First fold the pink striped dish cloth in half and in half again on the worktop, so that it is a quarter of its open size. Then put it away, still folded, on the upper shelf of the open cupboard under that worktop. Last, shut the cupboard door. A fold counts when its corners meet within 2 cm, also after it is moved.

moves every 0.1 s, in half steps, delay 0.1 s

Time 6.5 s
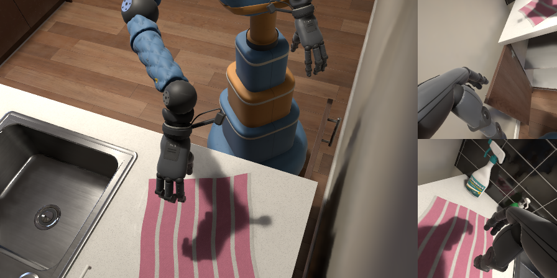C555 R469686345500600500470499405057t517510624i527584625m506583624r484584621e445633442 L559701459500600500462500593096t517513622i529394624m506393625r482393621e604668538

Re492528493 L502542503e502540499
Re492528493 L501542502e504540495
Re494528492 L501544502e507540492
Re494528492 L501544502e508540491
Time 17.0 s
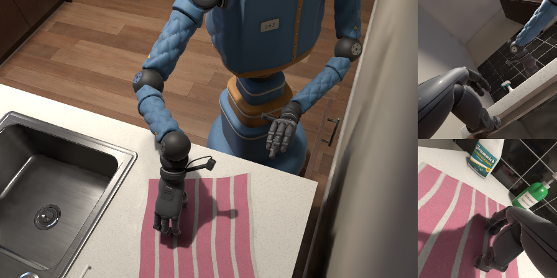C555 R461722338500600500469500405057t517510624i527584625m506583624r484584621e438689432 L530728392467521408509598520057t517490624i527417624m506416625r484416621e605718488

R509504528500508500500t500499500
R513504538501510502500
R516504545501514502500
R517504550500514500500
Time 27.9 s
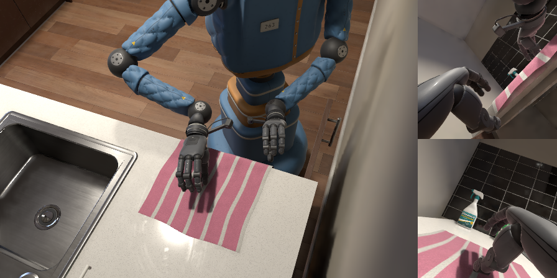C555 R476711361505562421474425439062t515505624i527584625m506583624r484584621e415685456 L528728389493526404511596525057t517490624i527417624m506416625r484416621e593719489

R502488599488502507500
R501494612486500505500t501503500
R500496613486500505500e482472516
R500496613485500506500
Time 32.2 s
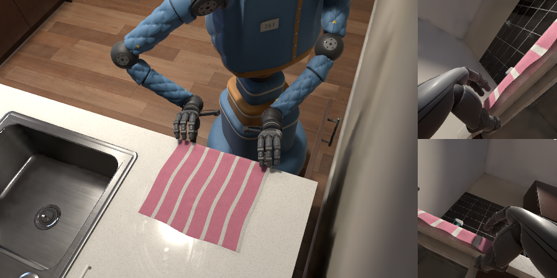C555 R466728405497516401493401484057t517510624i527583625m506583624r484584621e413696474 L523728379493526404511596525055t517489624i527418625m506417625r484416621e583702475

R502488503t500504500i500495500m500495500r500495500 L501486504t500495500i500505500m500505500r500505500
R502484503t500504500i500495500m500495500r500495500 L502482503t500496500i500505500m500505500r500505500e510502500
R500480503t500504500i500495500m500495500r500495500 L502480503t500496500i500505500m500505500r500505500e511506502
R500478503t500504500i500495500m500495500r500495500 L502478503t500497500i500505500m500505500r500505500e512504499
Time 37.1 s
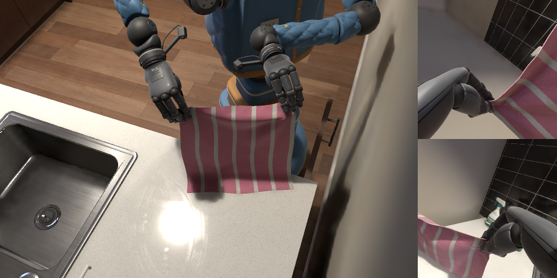C555 R472662381536589472509467406000t516538625i524551625m506549624r487548621e427597483 L534662384530556423500581559000t516461625i524449625m506450626r487453621e596663459

R517428490523482498500e536476478 L518426521502486499500e494410505
R511450494516488501500e523486478 L511448514500490500500e493434508
R507474500508494501500 L507472510e496462505
R502488503 L504488505
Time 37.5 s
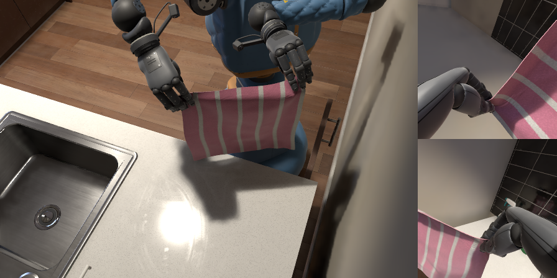C555 R475649379538592490520482404000t516538625i524551625m506549624r487548621e436591480 L538649388537556426496580559000t516461625i524449625m506450626r487453621e595643460

hold
hold
hold
hold
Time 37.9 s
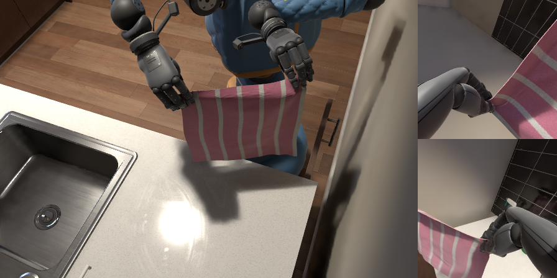C555 R475648379538592491520482404000t516538625i524551625m506549624r487548621e436591480 L538649388538556426496580559000t516461625i524449625m506450626r487453621e595643460

hold
R500498503
hold
hold
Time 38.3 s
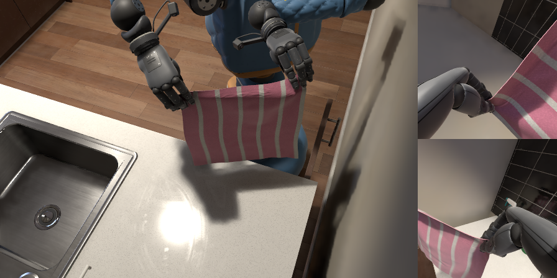C555 R475649379538592490520482404000t516538625i524551625m506549624r487548621e436591480 L538649387537556426496580559000t516461625i524449625m506450626r487453621e595643460

hold
hold
hold
hold
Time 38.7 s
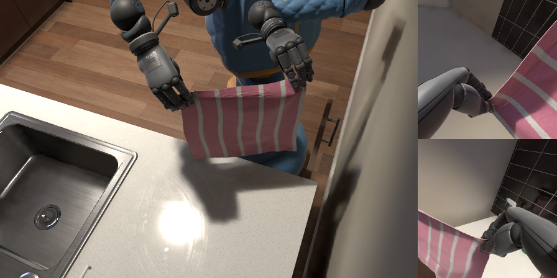C555 R475649379538592490520482404000t516538625i524551625m506549624r487548621e436591480 L538649387537556426496580559000t516461625i524449625m506450626r487453621e595643460

hold
hold
hold
hold
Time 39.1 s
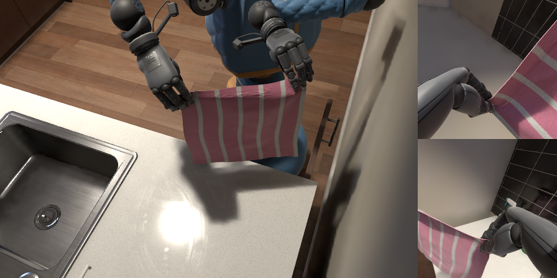C555 R475649379538592490520482404000t516538625i524551625m506549624r487548621e436591480 L538649387537556426496580559000t516461625i524449625m506450626r487453621e595643460

hold
hold
hold
hold
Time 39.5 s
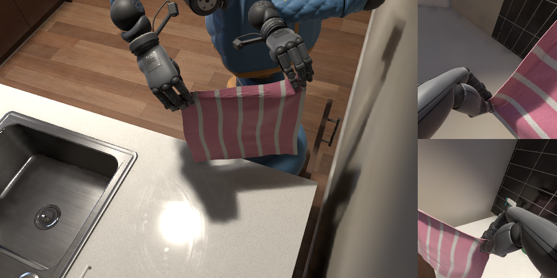C555 R475649379538592490520482404000t516538625i524551625m506549624r487548621e436591480 L538649387537556426496580559000t516461625i524449625m506450626r487453621e595643460

hold
hold
hold
hold
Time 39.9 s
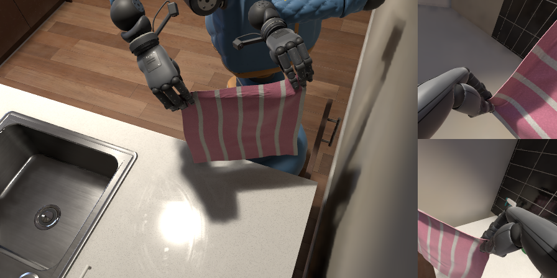C555 R475649379538592490520482404000t516538625i524551625m506549624r487548621e436591480 L538649387537556426496580559000t516461625i524449625m506450626r487453621e595643460

hold
hold
R502502499 L503502500
R502508493 L502508493
R504516485500502500500 L504516482500502500500
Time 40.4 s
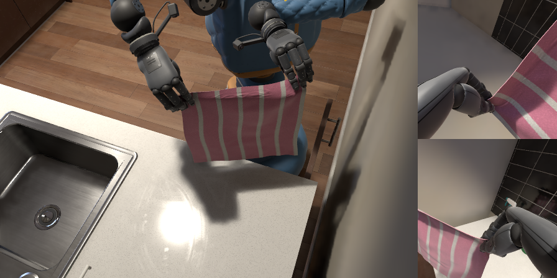C555 R475649378538592490520482404000t516538625i524551625m506549624r487548621e436591480 L538649387537556426496580559000t516461625i524449625m506450626r487453621e595643460

R505524476 L505524476500504500500
R504528469499502498500 L508528471500506500500
R505528466497502500500 L506530465498506501500
R505528464497504500500 L505528464498508501500
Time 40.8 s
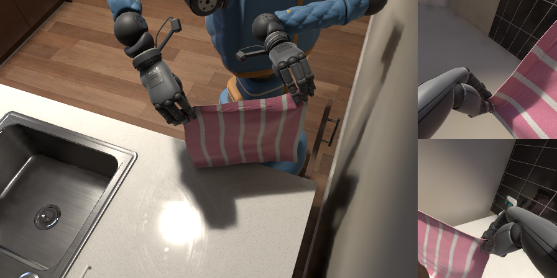C555 R476655372538592490518482403000t516538625i524551625m506549624r487548621e435593473 L539655381535557425498580560000t516461625i524449625m506450626r487453621e596647460

R504528459497504500500 L506530461497510500500
R506530458497504500500 L509530458497510500500
R505532456497506500500 L508532457497510500500e502538499
R505534456497506500500 L508534457497512500500e502540499
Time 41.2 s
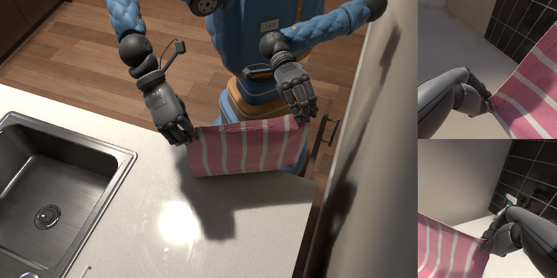C555 R477663362538592487515480403000t516538625i524551625m506549624r487548621e436597463 L540662371530555422502581559000t516461625i524449625m506450626r487453621e596652459

R505536456497506500500 L508538457498514501500e503536500
R506538458494506499500 L508540457497516502500e500544500
R508540457494506499500 L508540457496514501500e494546502
R506540455497506500500 L509542456497514500500
